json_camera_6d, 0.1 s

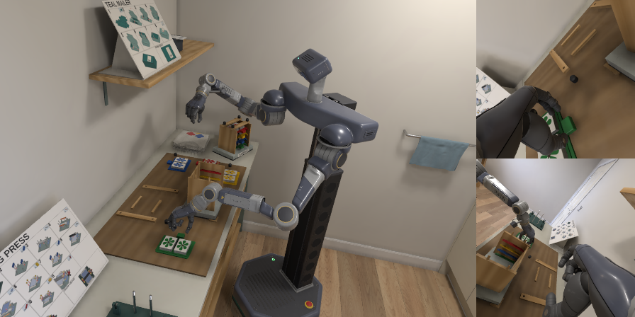R -205 -170 1658, -16 96 25, -26 20 -94, 32, tips 16 15 109, 15 80 109, 6 44 74, -10 40 66, -22 39 59. L -241 296 1434, -16 93 34, 97 21 -12, 41, tips 15 -19 124, 24 -74 126, 6 -75 126, -10 -40 66, -21 -39 60. Base. Camera 1024, 9 -87 -48
{"right": {"position": [-0.205, -0.170, 1.658], "rotation": [0.950, 0.219, -0.221, -0.265, 0.197, -0.944], "gripper": 0.032, "thumb": [0.016, 0.015, 0.109], "index": [0.015, 0.080, 0.109], "middle": [0.006, 0.044, 0.074], "ring": [-0.010, 0.040, 0.066], "little": [-0.022, 0.039, 0.059]}, "left": {"position": [-0.241, 0.296, 1.434], "rotation": [0.178, -0.308, 0.935, 0.971, 0.207, -0.117], "gripper": 0.041, "thumb": [0.015, -0.019, 0.124], "index": [0.024, -0.074, 0.126], "middle": [0.006, -0.075, 0.126], "ring": [-0.010, -0.040, 0.066], "little": [-0.021, -0.039, 0.060]}, "base": [0.000, 0.000, 0.000]}

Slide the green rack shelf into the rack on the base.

{"right": {"position": [-0.205, -0.170, 1.658], "rotation": [0.950, 0.220, -0.220, -0.265, 0.198, -0.944], "gripper": 0.032, "thumb": [0.016, 0.014, 0.108], "index": [0.015, 0.080, 0.109], "middle": [0.006, 0.044, 0.074], "ring": [-0.010, 0.040, 0.066], "little": [-0.021, 0.039, 0.059]}, "left": {"position": [-0.242, 0.311, 1.443], "rotation": [0.179, -0.319, 0.931, 0.971, 0.209, -0.116], "gripper": 0.041, "thumb": [0.015, -0.020, 0.125], "index": [0.024, -0.074, 0.126], "middle": [0.006, -0.075, 0.126], "ring": [-0.010, -0.040, 0.065], "little": [-0.021, -0.040, 0.060]}, "base": [0.000, 0.000, 0.000]}
